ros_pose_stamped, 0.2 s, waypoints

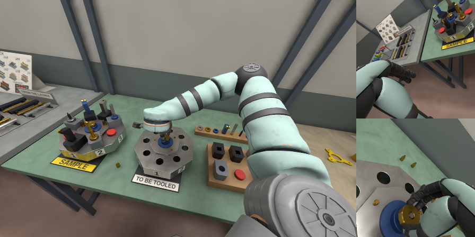R 460 -246 973, 0 0 -100, 59 -81 1, 28, tips 8 21 104, 23 59 105, 6 63 106. L 270 330 1201, 0 0 -100, -100 0 0, 81, tips 13 10 103, 18 -89 104, 3 -90 105. Base. Head -36 31. Camera 141 -51 1369, 62 -50 -61, -58 -81 8
right_pose: {position: {x: 0.4601, y: -0.2462, z: 0.9725}, orientation: {x: 0.951, y: 0.310, z: 0.002, w: 0.003}}
right_gripper: {position: 0.0279}
right_thumb: {thumb_x: 0.0078, thumb_y: 0.0206, thumb_z: 0.1039}
right_index: {index_x: 0.0232, index_y: 0.0591, index_z: 0.1054}
right_middle: {middle_x: 0.0062, middle_y: 0.0631, middle_z: 0.1057}
left_pose: {position: {x: 0.2703, y: 0.3305, z: 1.2009}, orientation: {x: 0.707, y: -0.707, z: -0.001, w: 0.001}}
left_gripper: {position: 0.0806}
left_thumb: {thumb_x: 0.0127, thumb_y: 0.0103, thumb_z: 0.1033}
left_index: {index_x: 0.0178, index_y: -0.0890, index_z: 0.1043}
left_middle: {middle_x: 0.0034, middle_y: -0.0895, middle_z: 0.1053}
base: {forward: 0.0000, left: 0.0000, turn_left: 0.000}
head: {pan: -0.623, tilt: 0.543}

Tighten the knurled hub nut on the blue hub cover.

right_pose: {position: {x: 0.4584, y: -0.2473, z: 0.9719}, orientation: {x: 0.952, y: 0.307, z: -0.001, w: 0.002}}
right_gripper: {position: 0.0288}
right_thumb: {thumb_x: 0.0058, thumb_y: 0.0196, thumb_z: 0.1039}
right_index: {index_x: 0.0222, index_y: 0.0591, index_z: 0.1054}
right_middle: {middle_x: 0.0062, middle_y: 0.0651, middle_z: 0.1057}
left_pose: {position: {x: 0.2697, y: 0.3301, z: 1.2011}, orientation: {x: 0.707, y: -0.707, z: -0.001, w: 0.001}}
base: {forward: -0.0001, left: 0.0000, turn_left: 0.000}
